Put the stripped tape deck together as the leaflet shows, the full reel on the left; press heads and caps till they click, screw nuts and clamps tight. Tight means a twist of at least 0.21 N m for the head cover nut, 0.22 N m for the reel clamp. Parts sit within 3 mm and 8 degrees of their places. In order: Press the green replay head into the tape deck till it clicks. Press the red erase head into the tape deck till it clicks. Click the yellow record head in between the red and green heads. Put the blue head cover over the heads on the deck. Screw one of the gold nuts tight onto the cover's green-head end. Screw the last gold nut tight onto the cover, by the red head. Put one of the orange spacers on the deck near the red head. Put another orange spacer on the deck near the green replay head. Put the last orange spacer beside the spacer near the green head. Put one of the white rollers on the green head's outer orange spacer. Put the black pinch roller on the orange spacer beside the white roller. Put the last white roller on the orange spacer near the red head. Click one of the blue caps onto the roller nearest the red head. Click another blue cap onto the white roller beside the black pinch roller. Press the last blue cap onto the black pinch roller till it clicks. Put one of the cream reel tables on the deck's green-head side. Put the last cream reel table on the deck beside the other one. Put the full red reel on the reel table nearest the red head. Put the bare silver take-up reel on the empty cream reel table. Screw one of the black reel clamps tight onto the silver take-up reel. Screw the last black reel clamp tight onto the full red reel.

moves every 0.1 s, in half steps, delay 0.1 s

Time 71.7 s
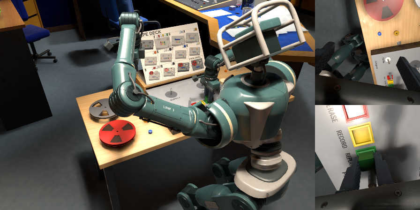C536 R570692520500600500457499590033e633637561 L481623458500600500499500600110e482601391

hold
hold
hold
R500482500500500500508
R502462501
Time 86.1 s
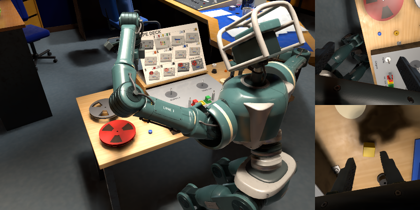C536 R622698578500600500594500535044e687642540 L481623458500600500499500600110e482602391

hold
hold
R498504499500510500500
R499510497500522500500
R501518498500538500500
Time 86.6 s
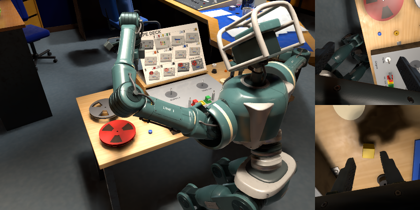C536 R622699578500600500595500531044e687642540 L481623458500600500499500600110e482602391

R503524499500546500500
R503530499500538500500
R501538498500524500500
R500536500
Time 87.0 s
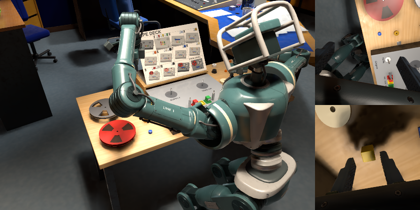C536 R622704578500600500600500504044e687643540 L481623458500600500499500600110e482602391

R500530500
R500516500
hold
hold
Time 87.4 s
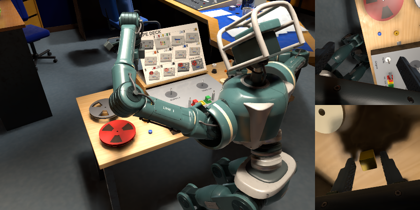C536 R622710578500600500600500501044e687643540 L481623458500600500499500600110e482602391

hold
R500500500500500500460
R500500500500500500460
R500500500500500500460
hold
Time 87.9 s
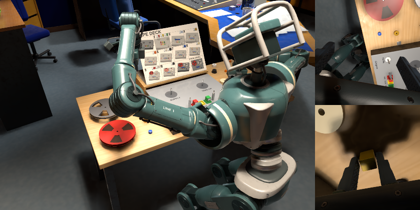C536 R622710578500600500600500501024e687643540 L481623458500600500499500600110e482602391

hold
hold
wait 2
R496482498
R492464492501498498500
